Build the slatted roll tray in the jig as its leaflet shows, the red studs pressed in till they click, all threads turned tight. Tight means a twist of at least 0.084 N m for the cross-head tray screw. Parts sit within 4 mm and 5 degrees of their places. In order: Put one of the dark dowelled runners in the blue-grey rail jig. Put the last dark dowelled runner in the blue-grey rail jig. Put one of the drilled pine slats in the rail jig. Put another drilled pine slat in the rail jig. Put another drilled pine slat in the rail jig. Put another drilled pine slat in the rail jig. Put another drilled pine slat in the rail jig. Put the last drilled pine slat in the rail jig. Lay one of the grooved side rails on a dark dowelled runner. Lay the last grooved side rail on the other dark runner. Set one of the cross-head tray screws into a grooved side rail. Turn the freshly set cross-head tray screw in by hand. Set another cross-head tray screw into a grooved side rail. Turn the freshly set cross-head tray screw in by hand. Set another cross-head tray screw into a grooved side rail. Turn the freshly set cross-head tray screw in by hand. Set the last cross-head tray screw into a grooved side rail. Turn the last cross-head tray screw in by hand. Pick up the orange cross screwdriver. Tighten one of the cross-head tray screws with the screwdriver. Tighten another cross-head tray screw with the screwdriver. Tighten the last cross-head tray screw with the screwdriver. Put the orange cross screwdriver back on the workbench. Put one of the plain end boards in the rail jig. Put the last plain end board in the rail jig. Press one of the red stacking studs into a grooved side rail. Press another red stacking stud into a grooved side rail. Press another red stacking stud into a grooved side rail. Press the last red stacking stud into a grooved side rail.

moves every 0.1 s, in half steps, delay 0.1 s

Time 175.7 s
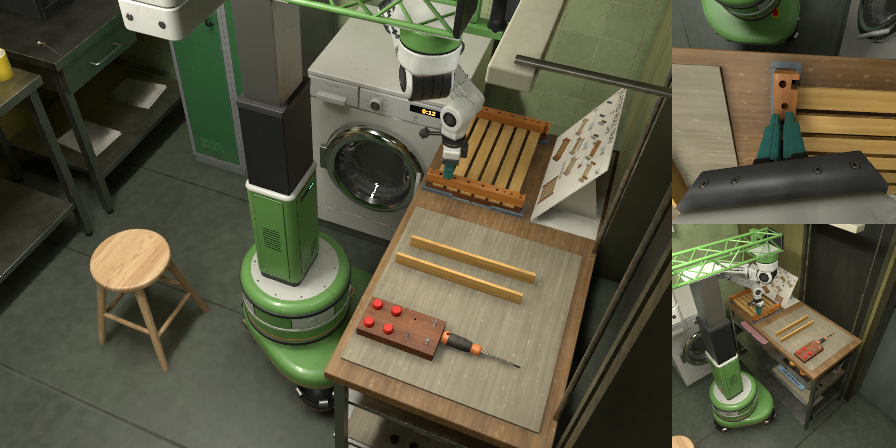C547 R584845623500600500528500596007e543735674

R499500498500608500500e502502499
R499500498500610500500e505496501
R499500498500610500500e502502499
R499500498500608500500e504500500
R499500498500608500500e505498501
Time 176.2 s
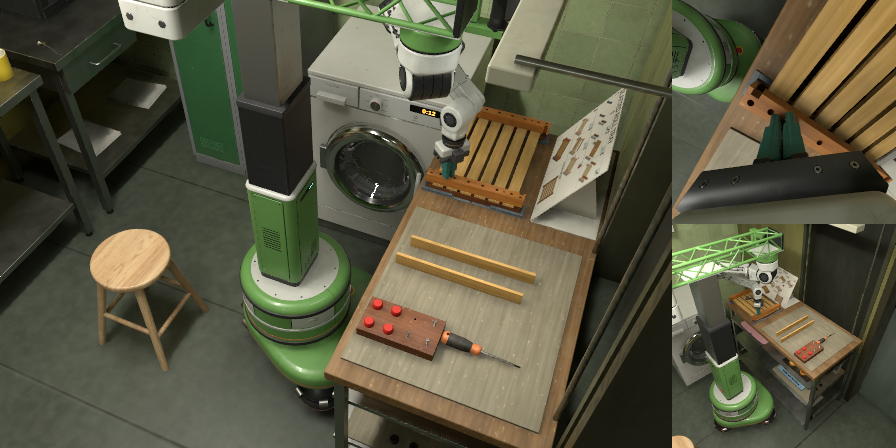C547 R584845623500600500596500529007e544735674

R498500497500610500500e503500501
R498500497500610500500e500502500
R500502496500608500500e504500502
R500502496500608500500e511496503
R500502496499608498500e500500500
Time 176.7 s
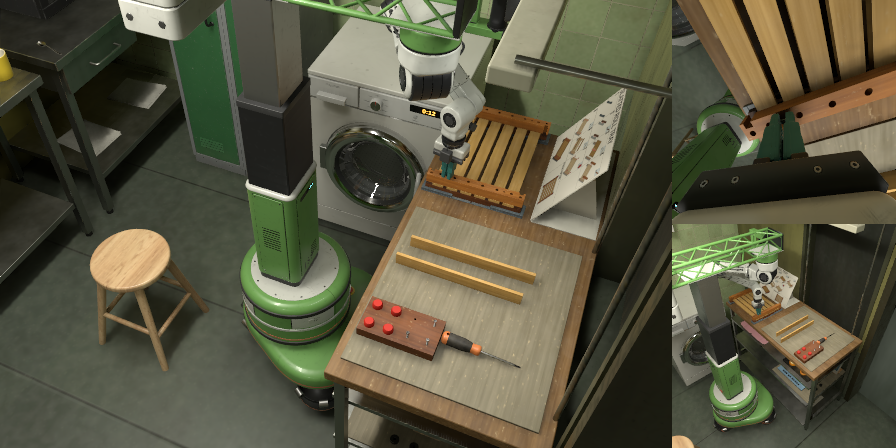C547 R584845623500600501577501436007e545734675

R500502496497610499500e499502498
R500502496498610501500e504498502
R501502495500610500500e533486504
R501502495500602500507
R501502495498566501500e554472505
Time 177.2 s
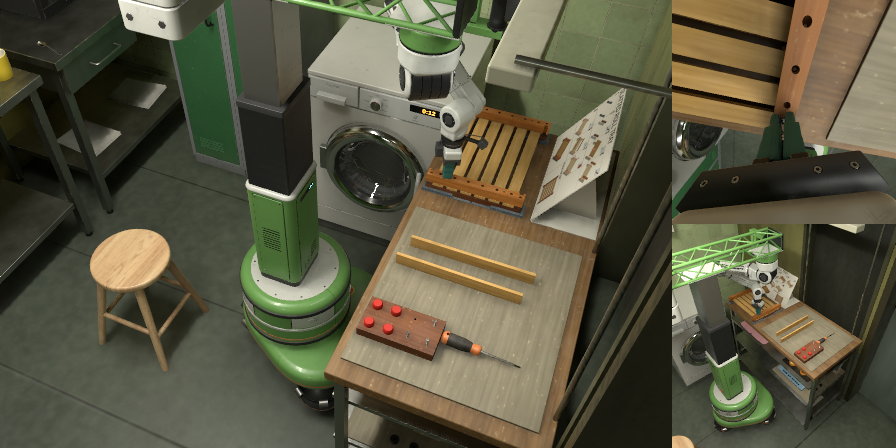C547 R584845623500600501489501401008e548732675

hold
R500502493497504499500
hold
R502502499
hold
hold
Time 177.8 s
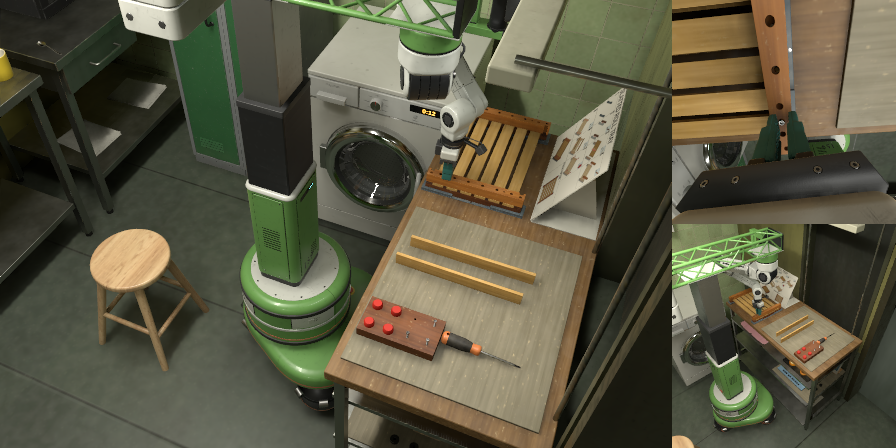C547 R584845623500600500469500405015e555729675

R501486497500498500505
R502470487500500500500
R503470450500504500500
R504482409500508500500e541560494
R507492382500512500500e564598486
